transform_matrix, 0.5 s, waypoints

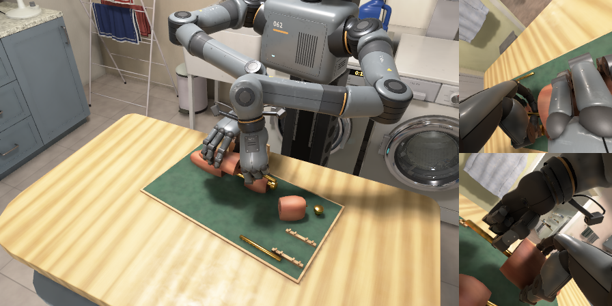R 591 83 106, 42 0 -91, 91 2 42, 76, tips 18 2 124, 28 95 125, 6 95 125, -17 91 121. L 575 177 101, -45 1 -89, -76 -54 38, 0, tips 16 -36 107, 25 -54 109, 6 -45 64, -14 -42 56. Camera 1146 548 698, -61 -49 -62, -63 78 0
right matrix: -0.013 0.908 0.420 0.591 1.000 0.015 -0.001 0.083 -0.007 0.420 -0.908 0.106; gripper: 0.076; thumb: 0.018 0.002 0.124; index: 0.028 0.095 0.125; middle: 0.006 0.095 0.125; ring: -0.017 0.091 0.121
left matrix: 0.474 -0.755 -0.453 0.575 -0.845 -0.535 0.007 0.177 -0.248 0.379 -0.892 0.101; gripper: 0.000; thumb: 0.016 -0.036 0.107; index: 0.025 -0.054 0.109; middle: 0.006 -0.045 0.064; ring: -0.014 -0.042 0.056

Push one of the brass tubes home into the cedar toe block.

right matrix: -0.014 0.907 0.420 0.591 1.000 0.016 -0.001 0.083 -0.007 0.420 -0.908 0.107; gripper: 0.061; thumb: 0.020 0.028 0.123; index: 0.027 0.082 0.126; middle: 0.006 0.087 0.124; ring: -0.017 0.088 0.121
left matrix: 0.474 -0.755 -0.453 0.575 -0.845 -0.534 0.006 0.174 -0.246 0.380 -0.892 0.101; thumb: 0.019 -0.047 0.102; index: 0.024 -0.041 0.099; middle: 0.006 -0.045 0.063; ring: -0.013 -0.042 0.057
